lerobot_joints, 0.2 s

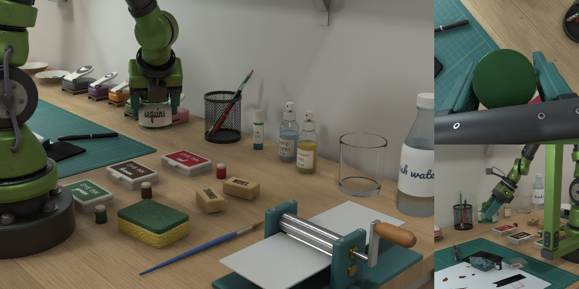R joints 10 11 13 136 64 36 50, 347 129 102, 32 54 -78, 86 -51 0, 65. Camera -289 -793 414, 62 71 -33, 75 -66 -1
{"j1.pos": 10.0, "j2.pos": 10.8, "j3.pos": 13.1, "j4.pos": 136.1, "j5.pos": 63.9, "j6.pos": 35.5, "j7.pos": 49.9, "grip.pos": 69}

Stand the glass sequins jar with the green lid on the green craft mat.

{"j1.pos": 7.5, "j2.pos": 13.1, "j3.pos": 18.4, "j4.pos": 136.3, "j5.pos": 67.1, "j6.pos": 33.8, "j7.pos": 46.5, "grip.pos": 58}
